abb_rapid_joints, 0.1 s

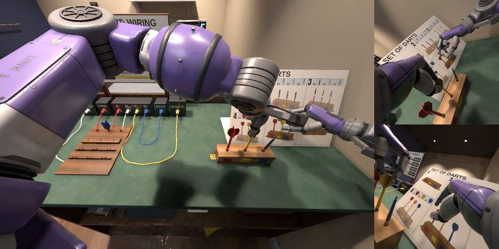R joints 72 40 -28 74 116 -57 -52, 624 -161 120, 19 66 -73, 51 57 64, 10, tips 15 29 124, 15 65 125, 7 44 74, -10 40 66. L joints 135 24 -103 114 58 -64 83, 507 -53 149, 9 -9 -99, -94 33 -12, 1, tips 15 -35 124, 16 -55 126, 6 -46 62, -10 -43 55. Torso joints 416. Base. Head 23 42. Camera 169 33 423, 68 29 -67, 39 -92 0
T_ROB_R: MoveAbsJ [72.5,40.1,-28.4,73.8,115.8,-57.3,-51.7], vmax, fine, tool0;
T_ROB_R: g_MoveTo 9.6;
T_ROB_R: Set_thumb [14.9,29.5,124.3];
T_ROB_R: Set_index [15.0,64.6,125.3];
T_ROB_R: Set_middle [6.7,43.5,74.4];
T_ROB_R: Set_ring [-9.8,40.2,66.0];
T_ROB_L: MoveAbsJ [134.5,24.1,-102.7,114.2,58.3,-64.3,83.3], vmax, fine, tool0;
T_ROB_L: g_MoveTo 0.7;
T_ROB_L: Set_thumb [14.6,-34.8,124.1];
T_ROB_L: Set_index [16.2,-55.5,125.8];
T_ROB_L: Set_middle [6.2,-45.6,62.5];
T_ROB_L: Set_ring [-9.8,-43.1,55.4];
Set_torso [415.5];
Set_base [0.0,0.0,0.0];
Set_head [23.0,42.0];

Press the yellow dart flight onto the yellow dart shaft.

T_ROB_R: g_MoveTo 9.9;
T_ROB_R: Set_thumb [14.8,28.7,124.2];
T_ROB_R: Set_index [15.3,65.2,125.1];
T_ROB_R: Set_middle [6.7,43.6,74.6];
T_ROB_R: Set_ring [-9.8,40.2,66.4];
T_ROB_L: MoveAbsJ [134.4,24.1,-102.8,114.3,58.1,-64.3,83.4], vmax, fine, tool0;
T_ROB_L: g_MoveTo 10.7;
T_ROB_L: Set_thumb [15.6,-25.8,124.0];
T_ROB_L: Set_index [15.3,-67.5,124.8];
T_ROB_L: Set_middle [6.2,-43.6,65.5];
T_ROB_L: Set_ring [-9.8,-41.1,59.4];
Set_base [0.0,0.1,0.0];
